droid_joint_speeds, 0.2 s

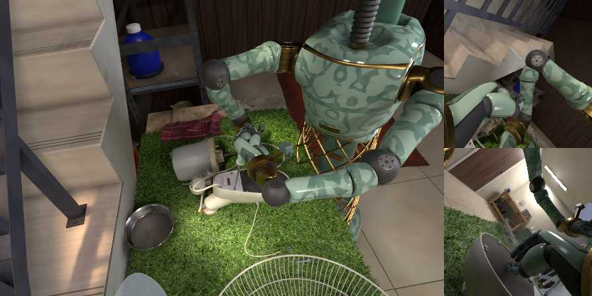R joints 104 18 -13 133 -71 83 -36, 286 -112 102, 36 35 -86, 37 79 48, 7, tips 13 30 104, 18 50 105, 4 50 105. L joints 71 -4 106 46 -29 -79 -8, 300 -136 287, -95 -28 -13, -27 96 -6, 0, tips 30 -58 87, 18 -34 57, 5 -35 56. Torso joints 472. Camera 730 144 740, -52 -48 -71, -60 79 -10

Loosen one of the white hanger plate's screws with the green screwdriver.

[0.00, 0.00, 0.00, -0.01, 0.00, 0.00, 0.01, 0.64, 0.000, 0.000, 0.000, 0.000, 0.000, 0.000, 0.000, 0.000, 0.000, -0.05, 0.03, -0.02, 0.06, -0.02, 0.07, -0.03, 1.00, 0.000, 0.000, 0.000, 0.000, 0.000, 0.000, 0.000, 0.000, 0.000, 0.000]
